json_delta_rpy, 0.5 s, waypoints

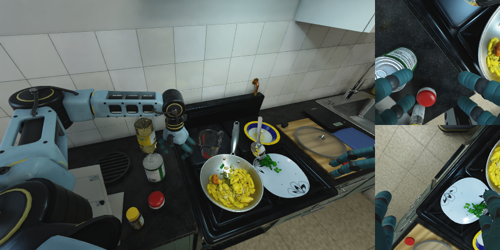R 525 -217 318, 0 0 -100, 0 100 0, 112, tips 19 -66 131, 19 66 131, -19 66 131, -19 -66 131. L 420 287 197, 1 -1 -100, 20 -98 1, 51, tips 19 30 115, 19 -37 122, -19 -36 121, -19 34 119. Base. Head 33 41. Camera 125 47 665, 63 41 -66, 54 -84 0

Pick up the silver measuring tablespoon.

{"right": {"position": {"x": -0.1, "y": 0.3, "z": 0.3}, "rotation": {"roll": 0.0, "pitch": -0.1, "yaw": 0.0}}, "left": {"position": {"x": -64.5, "y": 154.4, "z": -3.0}, "rotation": {"roll": 0.2, "pitch": 0.2, "yaw": -13.8}, "grip": 0.30, "thumb": {"thumb_x": 0.0, "thumb_y": -5.9, "thumb_z": -6.2}, "index": {"index_x": 0.0, "index_y": 12.4, "index_z": -12.0}, "middle": {"middle_x": 0.0, "middle_y": 12.4, "middle_z": -12.0}, "ring": {"ring_x": 0.0, "ring_y": -9.8, "ring_z": -9.8}}, "head": {"pan": -0.1, "tilt": 0.0}}
